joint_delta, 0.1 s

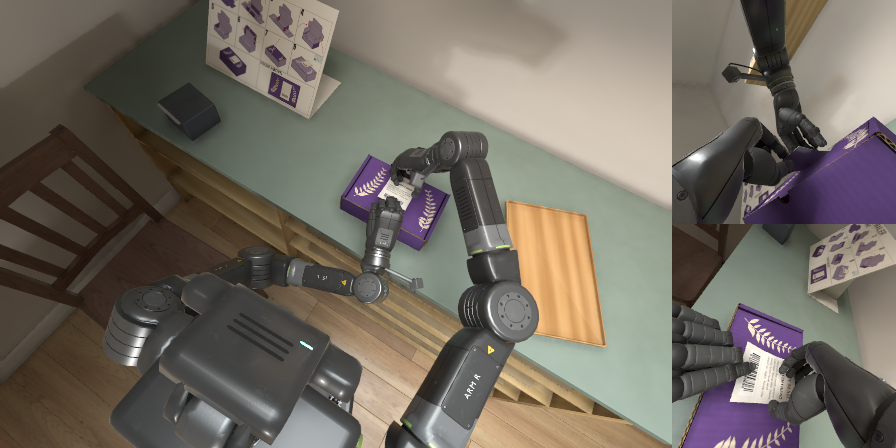R joints 102 9 -80 51 98 -77 -31, 632 -9 892, -6 -18 -98, 30 93 -19, 42, tips 15 17 125, 21 73 125, 4 74 125, -12 76 122, -27 78 110. L joints 48 1 -65 100 -66 -90 63, 565 2 902, 84 36 -41, -41 -8 -91, 0, tips 16 -41 124, 17 -51 125, 6 -46 63, -10 -43 56, -22 -42 51. Torso joints 174. Base. Camera 158 -49 1602, 37 17 -91, 53 -85 5

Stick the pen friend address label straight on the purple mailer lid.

R502503498508498494506502t500500500i500503501m500501500r500500500l500500500 L501500500501500500498500t503488496i502514494m500501501r500500500l500500500 B500500500
